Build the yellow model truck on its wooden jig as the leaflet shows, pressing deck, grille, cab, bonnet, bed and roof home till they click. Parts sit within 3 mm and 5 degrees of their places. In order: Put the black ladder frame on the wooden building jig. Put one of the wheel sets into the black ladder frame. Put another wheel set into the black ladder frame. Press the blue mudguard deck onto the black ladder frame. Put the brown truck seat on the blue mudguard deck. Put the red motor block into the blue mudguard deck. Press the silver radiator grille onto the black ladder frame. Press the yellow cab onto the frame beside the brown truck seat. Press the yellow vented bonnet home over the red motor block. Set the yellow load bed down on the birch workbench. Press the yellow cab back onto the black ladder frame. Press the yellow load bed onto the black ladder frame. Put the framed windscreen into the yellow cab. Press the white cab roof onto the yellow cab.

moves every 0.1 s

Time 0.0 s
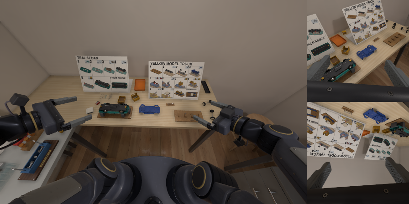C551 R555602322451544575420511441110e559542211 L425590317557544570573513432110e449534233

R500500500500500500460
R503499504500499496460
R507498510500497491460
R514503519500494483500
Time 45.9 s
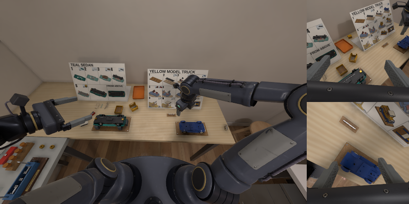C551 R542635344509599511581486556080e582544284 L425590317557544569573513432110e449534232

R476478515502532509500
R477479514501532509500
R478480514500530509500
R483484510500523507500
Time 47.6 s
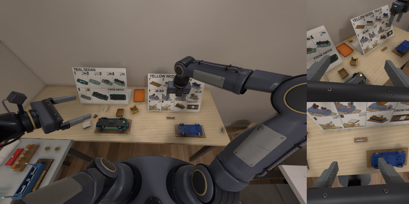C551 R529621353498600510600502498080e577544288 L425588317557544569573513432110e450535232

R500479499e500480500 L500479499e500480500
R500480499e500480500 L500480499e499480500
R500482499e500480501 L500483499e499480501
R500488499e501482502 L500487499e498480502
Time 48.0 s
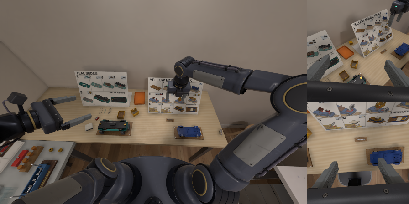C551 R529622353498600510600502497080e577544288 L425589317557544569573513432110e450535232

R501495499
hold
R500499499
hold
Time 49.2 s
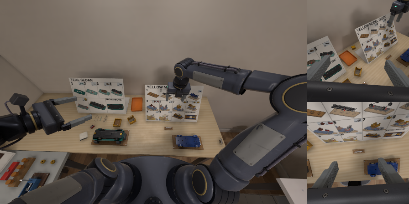C551 R529622353498599510600502497080e577544286 L425590317557544570573513433110e449534230

B560486500
B562485499
B563484499
B561485499
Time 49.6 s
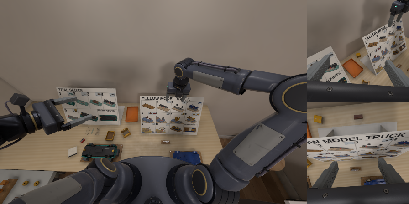C551 R529623353498600510600502497080e577544285 L425590317557544569573513432110e448534229

L500499497 B560485500
B553487499
B547489499
B538491500
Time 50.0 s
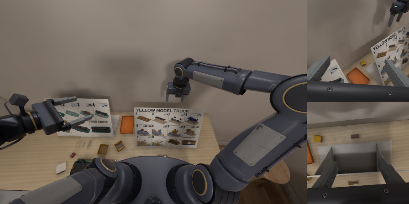C551 R529623352498600509600502497080e577544286 L425590316557545569573513432110e449534229

B526494500
B515496500
hold
hold
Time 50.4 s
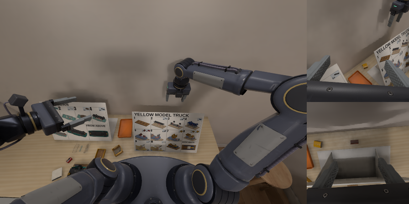C551 R529622352498600510600502497080e577543288 L425590316557544570573513432110e450534232

hold
hold
hold
hold
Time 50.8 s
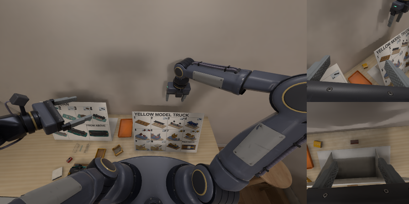C551 R529623353498600510600502497080e577544289 L425590317557544569573513432110e449534232

hold
R499502499500506502461
R498506499499514504500
R497510499498522506500
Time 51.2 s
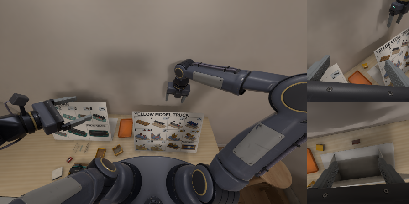C551 R528625353496600509598506483080e577544289 L425590317557544569573513432110e449534232

R497512500497527507500
R496513500496529507500
R496513499495529508500
R496513499495529508500
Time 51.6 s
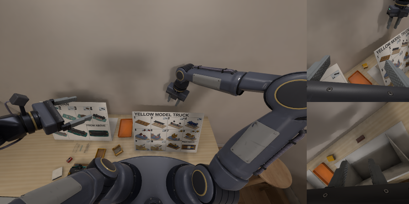C551 R527631353488599506581513442041e577544290 L425590317557544569573513432110e449534232

R496513500495530507500
R496513500494530507500
R496513499493530507500
R496513499492530506500e501504507
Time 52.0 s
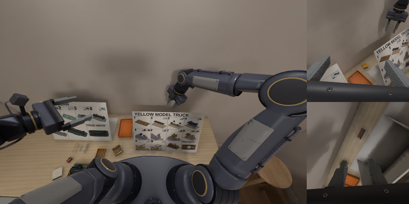C551 R525637353480598503545512412041e576545292 L425590317557544569573513432110e449534232

R496513500492529506500
R497514500493527506500
R497516499493525505500
R497521499494519504500
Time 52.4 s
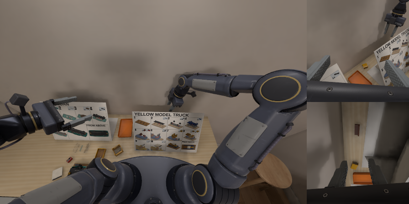C551 R523644354473596502507504400041e576547296 L425590317557544569573513432110e449534232

R498527500495514503500
R499531500497508502500
R500532499
R501534499
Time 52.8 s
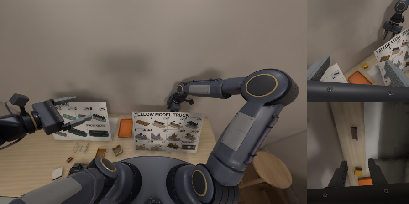C551 R523657354471596500497500400041e575552303 L425590317557544569573513432110e449534232

R500533499
R500534499
R500532500e500518518
R501534499
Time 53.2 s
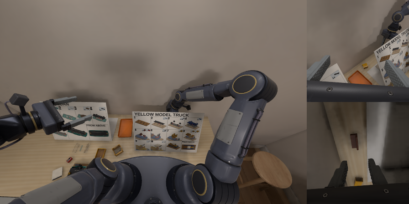C551 R523672354471596500497500400041e574559311 L425590317557544569573513432110e449534232

R501532499
R500530499
R499523499
R500513499
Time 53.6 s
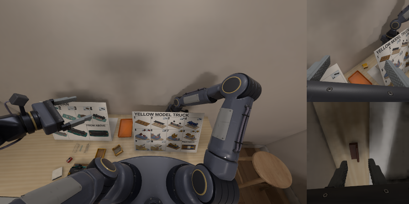C551 R523684354471596501497500400041e573566318 L425590316557544569573513432110e449534232

hold
hold
hold
R500511499
R500522500
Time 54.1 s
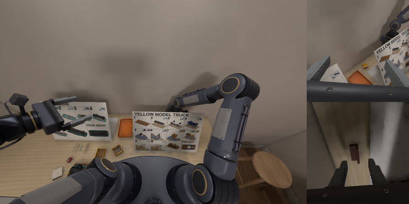C551 R523687354471596501497500400041e572568320 L425590317557544570573513432110e449534232

R500523500
R500518500
R500510499
hold
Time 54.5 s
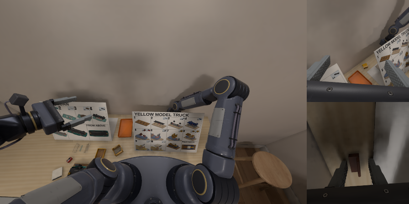C551 R523695354471596501497500400041e571573323 L425590316557544569573513432110e449534232

hold
hold
R500499499500500500460
hold
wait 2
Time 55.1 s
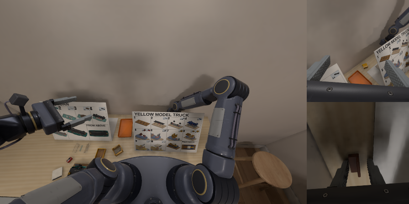C551 R523695354471596501497500400029e571573323 L425590316557544569573513432110e449534232

hold
hold
hold
hold
R501488499
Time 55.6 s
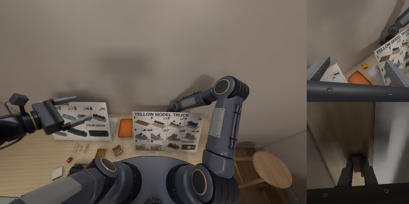C551 R523694354471596500497500400019e571573323 L425590316557544569573513432110e449534232

R501475499e506484488
R500466499e507479484
R500462499e506477481
R499461499
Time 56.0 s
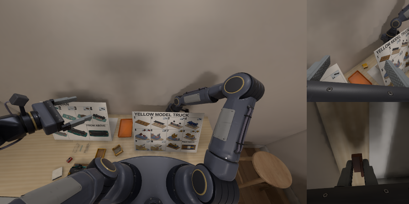C551 R523679354471596501497500400019e573565317 L425590316557544569573513432110e449534232

R500460499
R500460499
R500461499
R500461499
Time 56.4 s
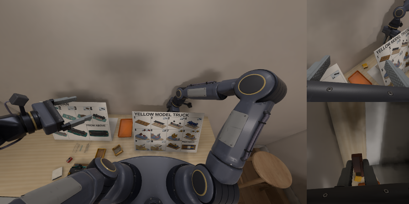C551 R523662354471596501497500400019e574555307 L425590317557544569573513432110e449534232

R500460499
R500460498e504485479
R500460498500502500500e504487480
R500457498500508500500
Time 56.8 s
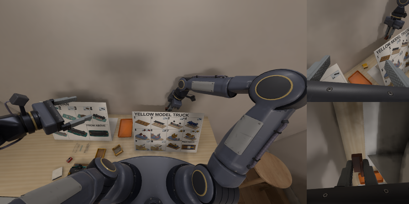C551 R523645354471596502494500400019e575548298 L425590317557544569573513432110e449534232

R500454497500514499500
R500453495500521499500
R500453494500527500500
R501461495500525501500
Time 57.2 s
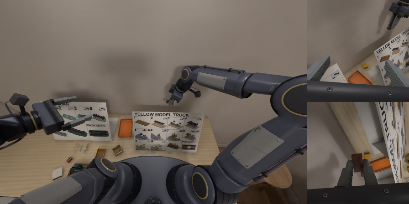C551 R523624352474596511462500408019e574540284 L425590317557544569573513432110e449534232

R501473496500517501500
R501486498500509500500
hold
hold
hold
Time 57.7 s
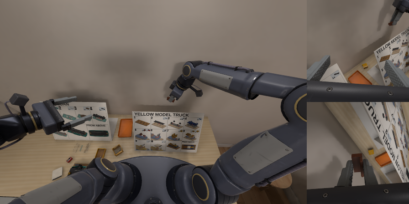C551 R523619352475596514451500413019e573538278 L425590317557544569573513432110e449534232

hold
hold
B497501500
B489502500
B478504500
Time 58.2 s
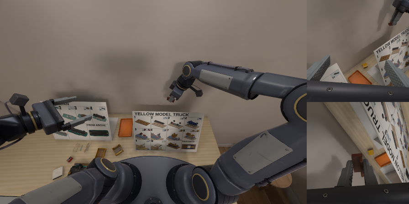C551 R523620351475596514451500413019e573538277 L425590316557545569573513432110e449534231

B466506500
B455508500
R499499498 B446510500
B442511500
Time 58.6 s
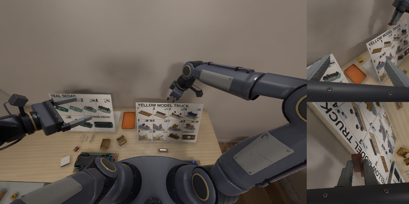C551 R523619351475596515451500413019e573538278 L425590316557544570573513433110e450534232

B437512500
B438512500
B437512500
B442510500
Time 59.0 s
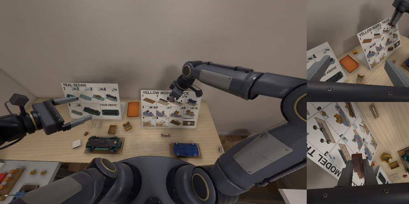C551 R523619352475596514451500413019e573538279 L425590317557544570573513432110e449534233

B447510501
B456508501
B466506500
B478504500
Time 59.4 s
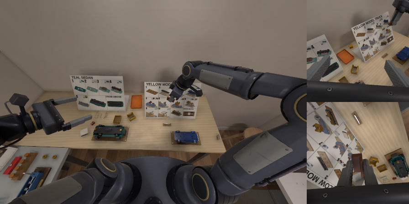C551 R523619352475596515451501413019e573538279 L425590317557544570573513433110e450534233

B490502500
hold
hold
hold
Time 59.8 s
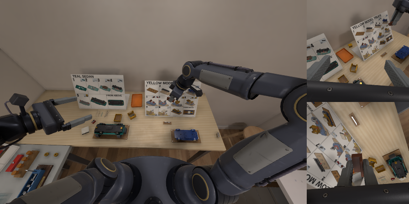C551 R523620352475596514451500413019e573538278 L425590317557544569573513432110e449534232

hold
R510503493501499503500
R521508488501498505500
R529516477499497505500
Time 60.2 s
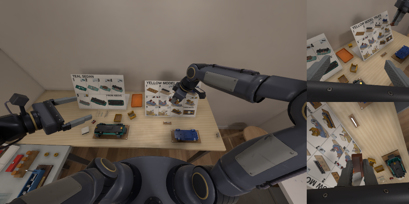C551 R527621350471595515452499412019e575538275 L425590317557544569573513432110e449534232

R532525469499495503500
R531535466501488501500
R527542468503485499500
R523547470501494503500
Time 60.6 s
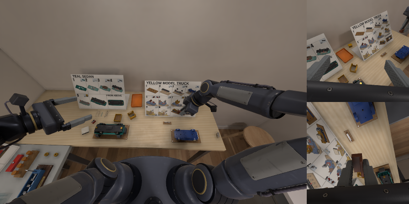C551 R540636336467594511466499406019e579537268 L425590317557544569572513432110e449534232

R519548471497507508500
R515549471494517509500
R512550470492523509500
R506548469493525505500
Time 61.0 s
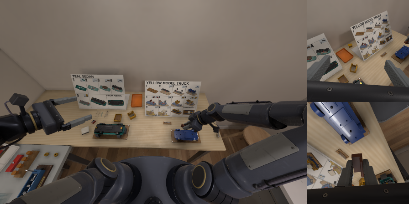C551 R547658324457590513448487416019e584541274 L425590317557544569573513432110e449534232

R502547469494527499500
R503539479494529494500
R506528493495530492500
R510516506496530491500
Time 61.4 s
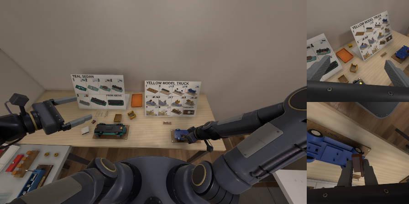C551 R548675315469593521417484447019e588548285 L425590317557544570573513432110e449534232

R513509514498531490500
R514504520499531490500
R514503521501529491500
R511505516502523493500
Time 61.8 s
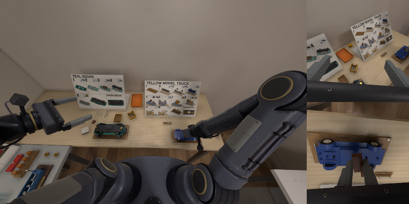C551 R555678323494596527401496490019e578547294 L425590317557544570573513433110e449534232

R508507510502515496500
R504504505501507498500
hold
hold
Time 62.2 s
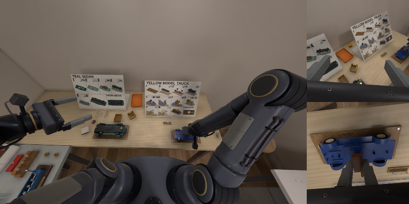C551 R557680326502596529400501504019e576549299 L425590317557544569573513432110e449534232

hold
R499505499
R498509499501499501500
R498509499
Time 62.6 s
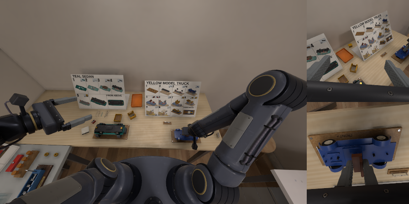C551 R556682326501596530400500503019e579552301 L425590317557544569573513432110e449534232

R499507499
R499507499
R500506499
R500504499
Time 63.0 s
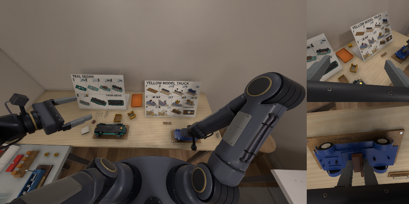C551 R556685326501595530400500503019e581555304 L425590317557544569573513432110e449534232

R500503499
hold
hold
R500500499500500500514
R500500499500500500512
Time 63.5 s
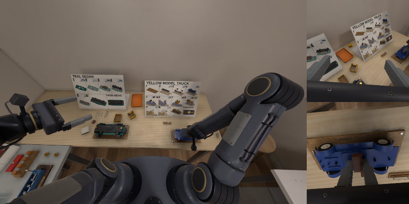C551 R556685326501595530400500503019e581556304 L425590317557544569573513432110e449534232

hold
hold
hold
R500499499
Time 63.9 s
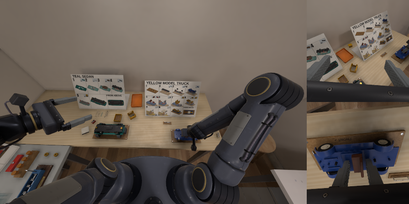C551 R556686326501595530400500503031e582556304 L425590317557544569573513432110e449534232

hold
hold
R500487499 L495504503499501506460
R500474499 L489511508497503514460
R498469499500498499500 L481525513495505523460
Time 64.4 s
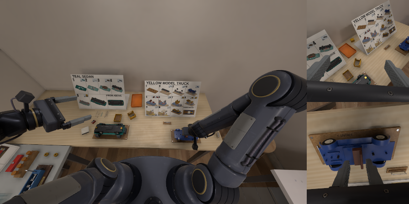C551 R556678325501595530400500503031e578550299 L422594319552554566568521430110e448533233

R497472499499497499500e463469471 L475539518493507529500
R496476500499496498500e459474474 L471546521491510532460
R494479501500494498500e460480478 L470546520490511532460
R495485500499494497500e467486484 L477534515492508524470
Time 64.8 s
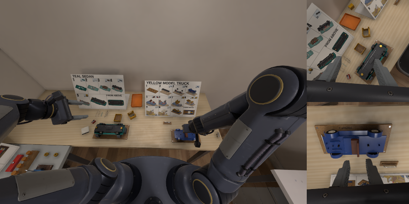C551 R554669326501596529400503495031e562539287 L410612328530581551543537417057e438532241

R496489500500494497500e479492488 L486522509495506516500
R496490500500493497500e499495489 L489516506496505513500
R496491499499492497500e516498489 L489515506496505512500
R497492499499493497500e520499490 L490516506495505511500
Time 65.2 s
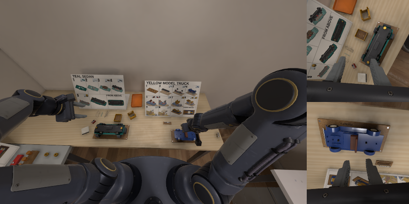C551 R552665326503596529401507485031e561536282 L405620332518588543529538412049e432532246

R507492499499492496500 L488522509494506512500
R531492497498488493500 L480534514491511516500
R553495496497486491500 L475546518489516517500
R563499495497489491500 L474550520489517514500
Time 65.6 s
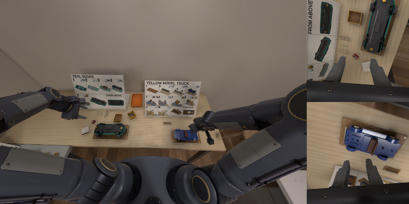C551 R568662325508596527406517469031e572536275 L396637338504596529504528404049e418536258

R565502495498492492500 L476551520490517510500
R563503495498493492500 L477550518491517506500
R566504494497493492500 L477552518491518505500
R564503494497494493500 L478551518491518504500
